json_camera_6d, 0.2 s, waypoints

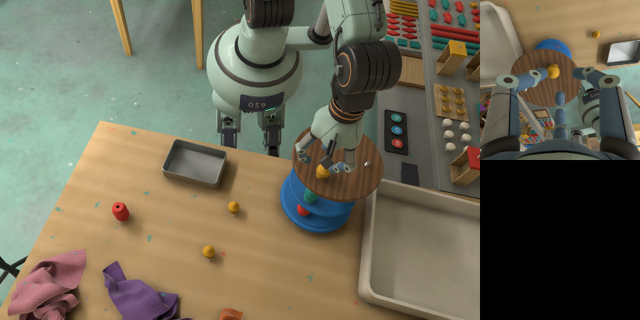R 172 -6 739, -6 52 85, -61 -69 38, 46, tips 0 -31 146, 27 16 147, -27 16 147. Base. Camera 962, 6 -52 -85
{"arm": {"position": [0.172, -0.006, 0.739], "rotation": [-0.790, 0.497, -0.359, -0.610, -0.694, 0.382], "gripper": 0.046, "thumb": [0.000, -0.031, 0.146], "index": [0.027, 0.016, 0.147], "middle": [-0.027, 0.016, 0.147]}, "base": [0.000, 0.000, 0.000]}

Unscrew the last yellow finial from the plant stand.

{"arm": {"position": [0.190, -0.007, 0.752], "rotation": [-0.854, 0.416, -0.313, -0.517, -0.746, 0.420], "gripper": 0.046, "thumb": [0.000, -0.031, 0.146], "index": [0.027, 0.016, 0.146], "middle": [-0.027, 0.016, 0.146]}, "base": [0.000, 0.000, 0.000]}
